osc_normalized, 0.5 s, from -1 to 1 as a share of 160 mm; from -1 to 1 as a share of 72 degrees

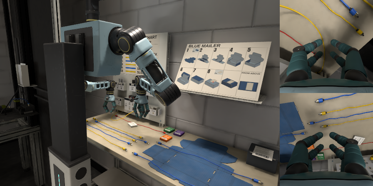R 332 -80 156, 0 0 -100, 15 99 0, 15, tips 19 -16 131, 19 15 131, -19 16 131, -19 -15 131. L 421 334 72, -10 -6 -99, -57 82 1, 19, tips 19 18 131, 19 -18 130, -19 -18 131, -19 18 130. Base. Camera -466 -743 520, 75 63 -21, 65 -76 2

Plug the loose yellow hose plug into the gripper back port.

[-0.005, -0.001, 0.002, 0.000, 0.000, 0.000, 0.74, 0.000, 0.000, 0.000, 0.000, 0.000, 0.000, 0.000, 0.000, 0.000, 0.000, 0.000, 0.000, 0.062, 0.047, -0.017, 0.000, -0.003, -0.010, 0.97, 0.000, -0.040, -0.015, 0.000, 0.046, -0.015, 0.000, 0.044, -0.011, 0.000, -0.046, -0.015, 0.000, 0.000, 0.000]
